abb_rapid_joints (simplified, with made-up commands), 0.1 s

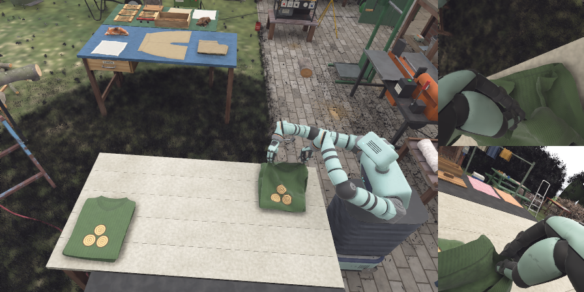R joints 103 42 -34 59 117 -80 15, 730 -54 186, 0 44 -90, 67 67 32, 0, tips 15 36 103, 18 48 106, 5 45 105. L joints 135 32 -70 80 132 -115 58, 536 -58 187, 0 45 -89, -58 73 37, 0, tips 12 -43 101, 18 -43 104, 3 -40 102. Torso joints 75. Base. Camera 1041 973 1372, 0 -69 -73, -100 -4 4
T_ROB_R: MoveAbsJ [103.2,41.9,-33.9,58.6,116.8,-80.3,14.5], v10, fine, tool0;
T_ROB_R: g_MoveTo 0.0;
T_ROB_R: Set_thumb [14.6,35.9,103.1];
T_ROB_R: Set_index [18.1,48.3,105.6];
T_ROB_R: Set_middle [5.1,45.5,104.8];
T_ROB_L: MoveAbsJ [135.1,31.5,-69.9,79.5,132.0,-115.4,57.7], v10, fine, tool0;
T_ROB_L: g_MoveTo 0.0;
T_ROB_L: Set_thumb [12.3,-43.4,100.9];
T_ROB_L: Set_index [18.1,-43.0,104.2];
T_ROB_L: Set_middle [3.3,-40.0,102.1];
Set_torso [75.4];
Set_base [0.0,0.0,0.0];

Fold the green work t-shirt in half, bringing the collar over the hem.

T_ROB_R: MoveAbsJ [98.1,43.0,-30.5,60.6,118.5,-77.5,10.8], v300, fine, tool0;
T_ROB_R: Set_thumb [19.2,70.5,79.9];
T_ROB_R: Set_index [15.5,21.1,90.3];
T_ROB_R: Set_middle [4.1,32.7,97.5];
T_ROB_L: MoveAbsJ [136.2,26.6,-72.6,74.8,132.6,-117.5,57.6], v200, fine, tool0;
T_ROB_L: Set_thumb [18.7,-71.5,79.4];
T_ROB_L: Set_index [15.5,-19.4,89.4];
T_ROB_L: Set_middle [4.2,-33.6,98.1];
Set_base [-0.1,-0.2,0.0];
